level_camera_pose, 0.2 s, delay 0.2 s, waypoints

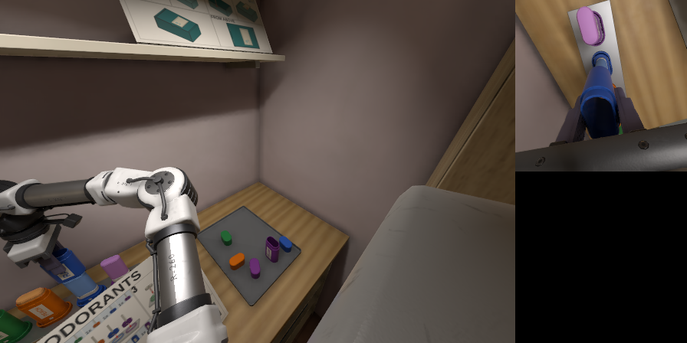R -541 456 278, -1 100 0, 56 0 -83, 35. Base. Head -42 31. Camera 654, 0 51 86, 100 0 0
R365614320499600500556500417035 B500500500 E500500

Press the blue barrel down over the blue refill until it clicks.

R365625320500600501555501417025
